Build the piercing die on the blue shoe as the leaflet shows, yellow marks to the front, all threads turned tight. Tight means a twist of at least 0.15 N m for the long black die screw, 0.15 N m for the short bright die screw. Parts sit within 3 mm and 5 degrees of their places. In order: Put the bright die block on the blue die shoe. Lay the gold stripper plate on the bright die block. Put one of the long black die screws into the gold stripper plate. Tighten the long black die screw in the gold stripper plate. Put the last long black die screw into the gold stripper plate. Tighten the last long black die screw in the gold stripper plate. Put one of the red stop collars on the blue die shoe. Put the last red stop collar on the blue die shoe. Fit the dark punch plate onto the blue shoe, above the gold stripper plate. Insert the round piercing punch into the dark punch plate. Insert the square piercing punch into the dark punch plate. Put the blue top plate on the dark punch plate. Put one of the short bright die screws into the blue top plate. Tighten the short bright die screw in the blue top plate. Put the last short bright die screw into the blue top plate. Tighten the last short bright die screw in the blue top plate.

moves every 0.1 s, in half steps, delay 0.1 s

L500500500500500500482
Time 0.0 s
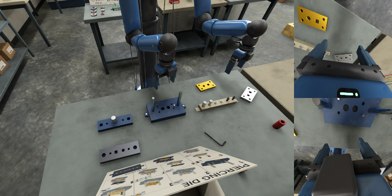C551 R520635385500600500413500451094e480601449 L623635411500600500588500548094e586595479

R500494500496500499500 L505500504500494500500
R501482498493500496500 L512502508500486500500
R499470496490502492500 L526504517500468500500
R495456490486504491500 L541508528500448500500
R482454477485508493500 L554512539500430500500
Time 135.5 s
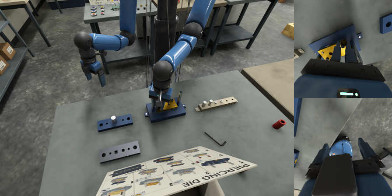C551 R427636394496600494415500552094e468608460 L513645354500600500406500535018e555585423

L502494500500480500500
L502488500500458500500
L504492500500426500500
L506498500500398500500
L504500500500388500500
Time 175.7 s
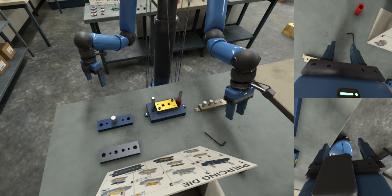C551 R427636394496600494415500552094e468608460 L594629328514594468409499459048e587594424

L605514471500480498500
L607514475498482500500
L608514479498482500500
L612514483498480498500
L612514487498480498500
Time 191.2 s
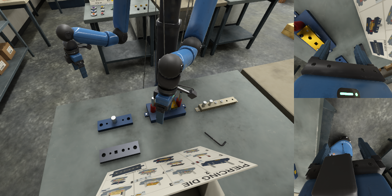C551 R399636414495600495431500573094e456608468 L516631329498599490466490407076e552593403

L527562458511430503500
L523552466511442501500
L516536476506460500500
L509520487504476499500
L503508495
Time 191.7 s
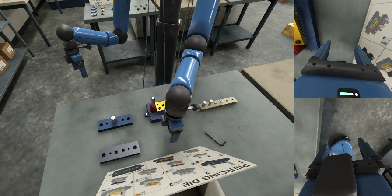C551 R399636414495600495431500573094e456608468 L523645320500600500519500402076e552586394

hold
L501500502498500501500
hold
L500500500500500500500
L500498500
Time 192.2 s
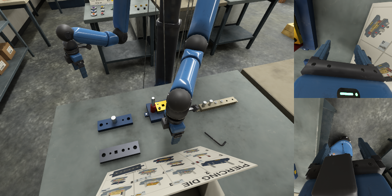C551 R399636414495600495431500573094e456608468 L523646319500600500522500402076e552586394

B501499500
B504494500
B509485500
B515474500
B521464500
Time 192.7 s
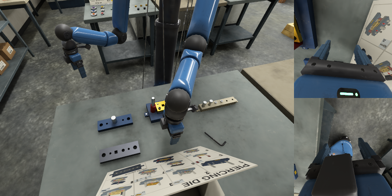C551 R397635414494600495431500573094e453608467 L520645319499600500522500402076e549586393

B526457501
B529452501
B530449501
B530450501
B529453501
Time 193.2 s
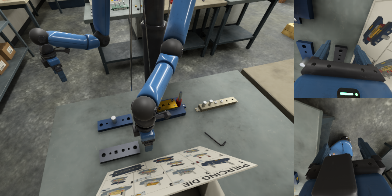C551 R365636405495600495431500573094e419608458 L489646311500600500522500403076e516586385

B526457500
B522464500
B516472500
B510482500
B504493500
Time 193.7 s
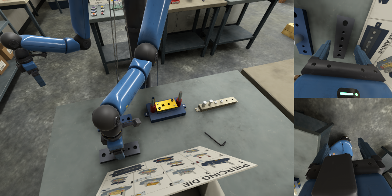C551 R341637399495600495431500572094e398608453 L465646305500600500522500403076e495586379

hold
hold
hold
hold
hold
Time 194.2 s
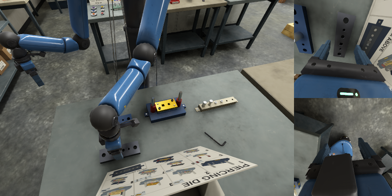C551 R343635399494600495431500572094e399608453 L467646305499600500522500403076e495586379

hold
hold
hold
hold
L501508502
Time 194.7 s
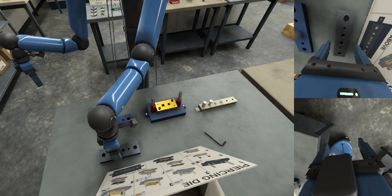C551 R341636399495600495431500572094e398608453 L465646305500600500522500403076e495586379

L499518504
L497526505
L499528502
L501518502
L501506502
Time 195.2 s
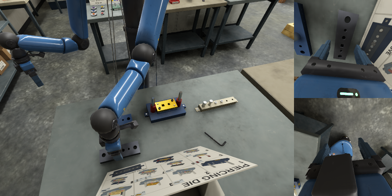C551 R341636399495600495431500572094e398608453 L465652305500600500522500403076e495586380

L500502500
L500500500
hold
hold
L500504500
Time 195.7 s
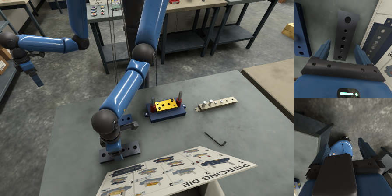C551 R342636399495600495431500572094e398608453 L465652305500600500522500403076e495586380

L502510499
L502518499
L502526499
L501532502501500498500
L501530502
